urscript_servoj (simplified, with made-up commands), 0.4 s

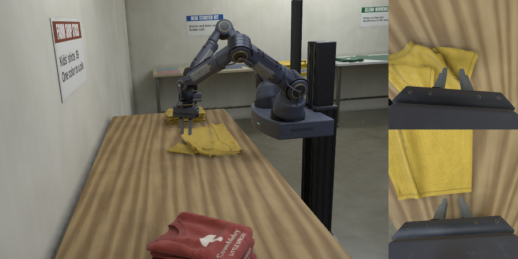R joints 7 38 6 102 -37 42 -64, 482 -230 91, 5 0 -100, 100 -2 5, 29. L joints 8 52 26 85 -50 58 -78, 546 137 96, 4 0 -100, 88 -47 4, 29. Torso joints 563. Base. Camera 687 1838 588, -10 -96 -27, -99 12 -5
right: servoj([0.1227, 0.6605, 0.1005, 1.7799, -0.6372, 0.7352, -1.1191])
right: rq_move(187)
left: servoj([0.1454, 0.9125, 0.4563, 1.4851, -0.8712, 1.0148, -1.3632])
left: rq_move(187)
set_torso([0.563])
set_base([0.000, 0.000, 0.0000])

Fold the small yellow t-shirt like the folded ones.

right: servoj([0.1357, 0.8063, 0.1062, 1.6032, -0.6202, 0.7948, -1.1626])
left: servoj([0.1053, 1.1008, 0.4520, 1.2175, -0.8728, 1.0914, -1.5122])
